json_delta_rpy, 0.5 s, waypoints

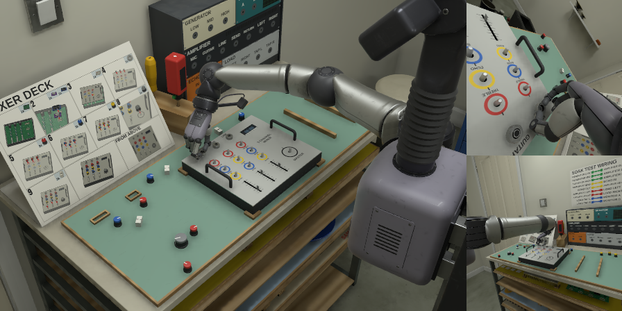R 591 -143 51, 0 0 -100, -9 100 0, 6, tips 16 25 90, 16 51 92, 6 38 53, -8 36 47. Base. Camera -80 752 970, 42 -65 -64, -84 -54 0

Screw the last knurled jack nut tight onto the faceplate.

{"arm": {"position": {"x": 0.3, "y": -1.8, "z": -3.1}, "rotation": {"roll": -0.4, "pitch": -0.3, "yaw": -24.6}, "grip": 0.00, "thumb": {"thumb_x": 0.6, "thumb_y": 7.2, "thumb_z": -3.1}, "index": {"index_x": 0.9, "index_y": -8.0, "index_z": -4.2}, "middle": {"middle_x": 0.0, "middle_y": -0.5, "middle_z": 0.3}, "ring": {"ring_x": 0.0, "ring_y": -0.4, "ring_z": 0.3}}}
